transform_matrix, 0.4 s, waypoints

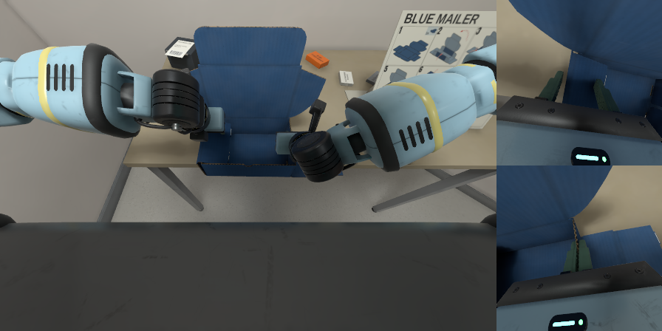R 508 -123 55, 76 0 -65, 0 -100 0, 2. L 508 109 78, 47 -3 -88, -3 -100 1, 59. Base. Head 0 62. Camera 196 1 447, 47 0 -88, 0 -100 0
right matrix: 0.654 0.000 0.757 0.508 -0.001 -1.000 0.001 -0.123 0.757 -0.002 -0.654 0.055; gripper: 0.002
left matrix: 0.882 -0.029 0.470 0.508 -0.019 -0.999 -0.026 0.109 0.470 0.014 -0.882 0.078; gripper: 0.059
base: 0.000 0.000 0.000
head: 0.000 1.082

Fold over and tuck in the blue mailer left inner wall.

right matrix: 0.640 0.000 0.769 0.512 0.003 -1.000 -0.003 -0.127 0.769 0.004 -0.640 0.040; gripper: 0.000
left matrix: 0.886 -0.031 0.463 0.513 -0.023 -0.999 -0.023 0.111 0.463 0.010 -0.886 0.041; gripper: 0.034
head: -0.001 1.081
